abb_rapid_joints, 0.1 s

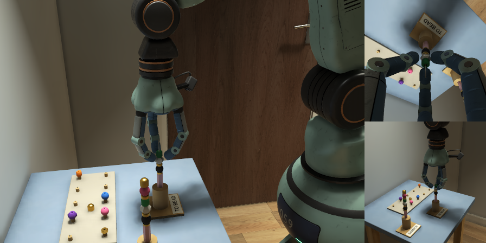R joints 7 -2 121 1 49 -94, 344 -43 129, 0 0 -100, 7 100 0, 21, tips 0 -19 147, 16 9 147, -16 9 147. Torso joints 165. Camera 515 535 434, -33 -87 -38, -93 36 0
MoveAbsJ [7.0,-2.2,121.5,1.5,49.4,-93.7], vmax, fine, tool0;
g_MoveTo 20.6;
Set_thumb [0.0,-18.7,146.6];
Set_index [16.1,8.7,146.7];
Set_middle [-15.6,8.8,146.6];
Set_torso [164.9];

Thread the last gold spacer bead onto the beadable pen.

MoveAbsJ [7.1,-2.9,121.0,1.4,50.6,-93.7], vmax, fine, tool0;
g_MoveTo 21.7;
Set_thumb [0.0,-19.3,146.6];
Set_index [16.9,9.2,146.8];
Set_middle [-15.6,8.6,146.6];
